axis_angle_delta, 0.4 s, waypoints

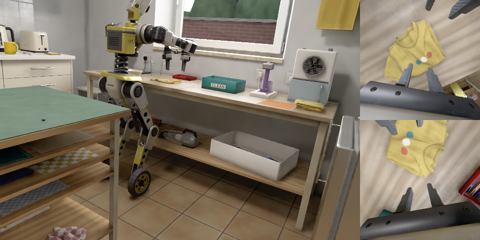R 557 -88 896, 0 5 -100, 69 73 4, 37. L 464 7 897, 4 -5 -100, -65 -76 1, 37. Base. Camera -1353 -1382 1121, 80 54 -28, 58 -81 8

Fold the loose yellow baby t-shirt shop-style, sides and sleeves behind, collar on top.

right position: -0.9 0.7 0.1; rotation: 0.05 -0.02 -1.00 24.3; gripper: 3.4
left position: 3.2 3.4 0.0; rotation: 0.01 -0.12 -0.99 25.1
base: 0.0 0.0 0.0
